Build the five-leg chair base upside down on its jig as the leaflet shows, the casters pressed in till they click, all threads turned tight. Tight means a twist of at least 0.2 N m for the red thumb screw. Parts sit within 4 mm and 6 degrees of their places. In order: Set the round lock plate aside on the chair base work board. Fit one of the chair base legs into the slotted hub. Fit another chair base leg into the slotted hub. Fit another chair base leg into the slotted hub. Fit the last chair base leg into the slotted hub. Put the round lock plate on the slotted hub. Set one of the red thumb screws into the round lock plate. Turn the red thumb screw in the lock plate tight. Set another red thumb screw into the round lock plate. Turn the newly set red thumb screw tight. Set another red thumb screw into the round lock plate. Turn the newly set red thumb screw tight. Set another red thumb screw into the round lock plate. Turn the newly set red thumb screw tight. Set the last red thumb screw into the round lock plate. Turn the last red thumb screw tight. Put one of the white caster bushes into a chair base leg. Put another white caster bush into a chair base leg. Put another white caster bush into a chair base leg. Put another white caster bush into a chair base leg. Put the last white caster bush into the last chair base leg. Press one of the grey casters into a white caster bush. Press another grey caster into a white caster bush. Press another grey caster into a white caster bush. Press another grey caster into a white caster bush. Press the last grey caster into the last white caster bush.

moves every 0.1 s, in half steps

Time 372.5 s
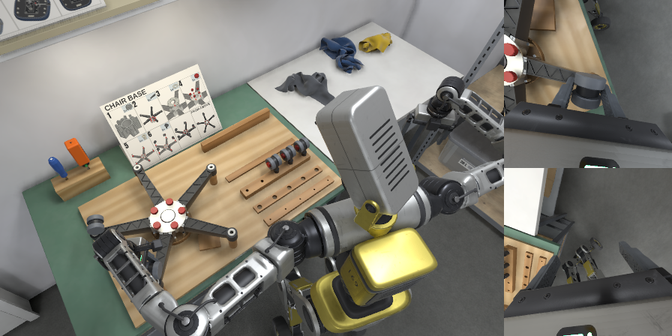C554 R645720435500600500595500470110e696692391 L427742328524597501501501400049e467683279

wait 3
L498490496
L498488496
L500486496
L500486496
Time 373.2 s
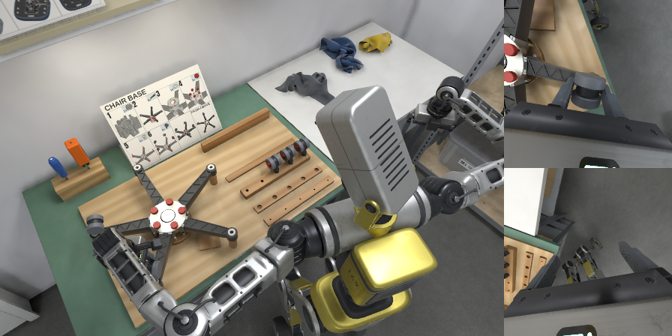C554 R645720435500600500595500470110e696691391 L427742329524597501500501400049e467683279

hold
hold
L498500496
L498510496504500500516
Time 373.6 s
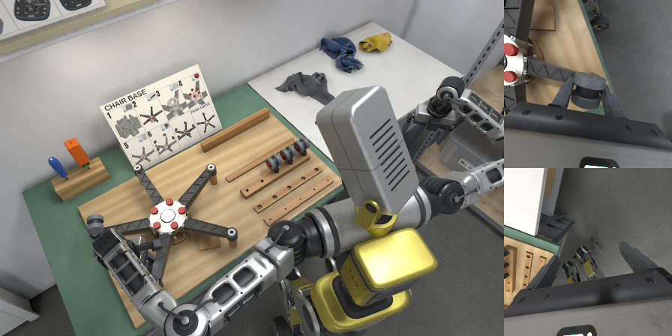C554 R645720435500600500595500470110e696691391 L427742328524597502500502400054e467683279

L500508496
L500504500
hold
hold
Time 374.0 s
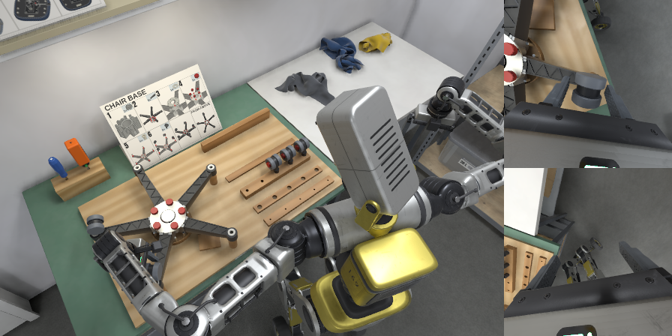C554 R645720435500600500595500470110e696691391 L427743328524597502500502400065e467683279

L500492500
L500480500
L500460500
L506446505498498500500
